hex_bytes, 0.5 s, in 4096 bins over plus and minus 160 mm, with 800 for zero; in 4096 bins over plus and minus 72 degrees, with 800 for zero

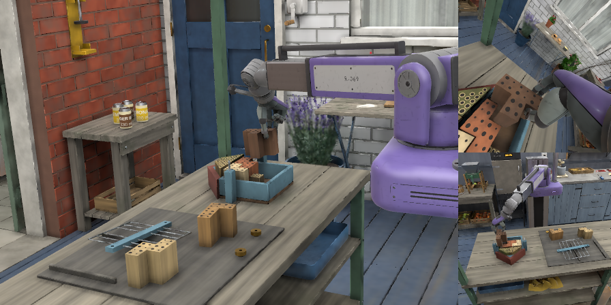R 98 507 1950, 0 100 0, 46 0 89, 27, tips 15 27 122, 24 69 123, 7 69 123, -8 29 64, -17 31 56. Base. Camera 674, -1 28 96, 100 5 0

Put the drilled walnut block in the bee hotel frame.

7FE7FE87A7F48957FFDCF800800800800800800800800800800800800800800800800800800
